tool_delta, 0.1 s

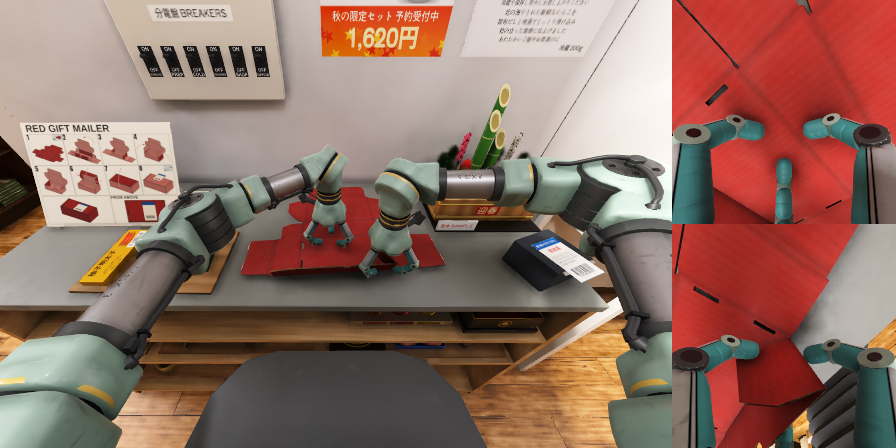R 117 468 360, 0 100 0, 7 0 -100, 52, tips 0 -38 136, 27 16 133, -28 17 133. L -17 494 477, 0 100 0, 9 0 100, 47, tips 0 31 134, 27 -16 132, -27 -16 132. Base. Head 0 42. Camera 498, 0 67 74, 100 0 0

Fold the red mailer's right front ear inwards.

R528511451500500500493t500508496i499499499m501498500 L501498516500500500507t500500500i503499505m496494505 B500500500
